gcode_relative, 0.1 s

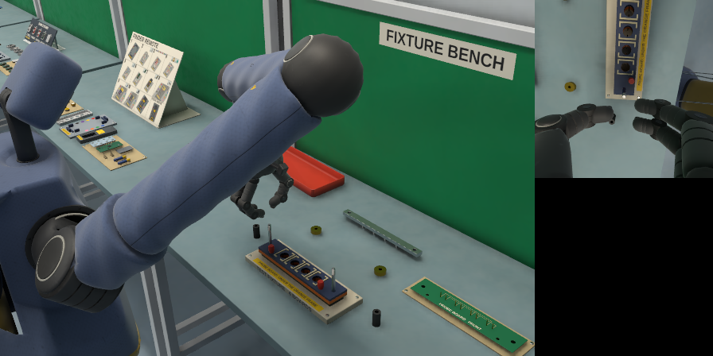R 542 -72 143, 1 0 -100, -99 -13 -1, 28, tips 0 -26 159, 15 24 161, -15 24 160. Base. Camera -38 -1177 927, 41 77 -49, 87 -50 -5

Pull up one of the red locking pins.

G91 G1 X-2.2 Y-10.1 Z-0.9 A0.0 B0.0 C0.0 S28.0
